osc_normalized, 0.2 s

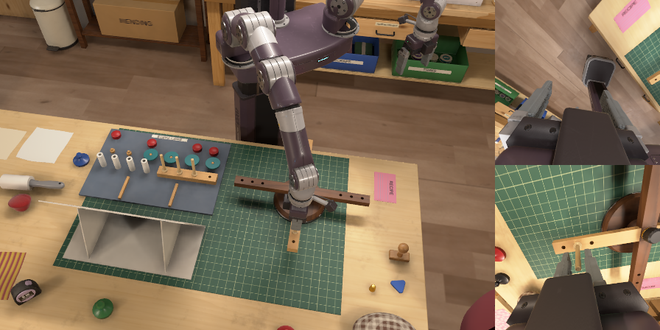R 575 -240 141, -1 0 -100, -82 57 0, 28. L 286 345 313, 0 0 -100, 0 -100 0, 94. Base. Camera 1168 -665 1311, -57 25 -78, 42 91 -1

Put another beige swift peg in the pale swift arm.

[-0.024, -0.010, 0.172, -0.001, 0.000, 0.028, 0.41, 0.000, 0.000, 0.000, 0.000, 0.000, 0.000, -1.00, 0.000, 0.000, 0.000]
